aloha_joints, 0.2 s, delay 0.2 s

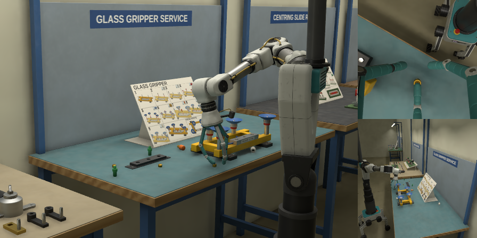R joints 110 64 -125 134 95 -79 -6, 359 -281 28, -24 -5 -97, 28 95 -12, 45, tips 0 -29 199, 25 15 199, -25 15 199. Torso joints 372. Base. Camera -273 1604 618, 39 -90 -21, -92 -40 2
[1.922, 1.110, -2.187, 2.342, 1.653, -1.387, -0.111, 0.25, 0.000, -0.029, 0.199, 0.025, 0.015, 0.199, -0.025, 0.015, 0.199, 0.372, 0.000, 0.000, 0.000]

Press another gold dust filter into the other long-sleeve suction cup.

[1.852, 1.107, -2.121, 2.316, 1.638, -1.407, -0.116, 0.26, 0.000, -0.029, 0.199, 0.025, 0.015, 0.199, -0.025, 0.015, 0.199, 0.373, 0.000, 0.000, 0.000]
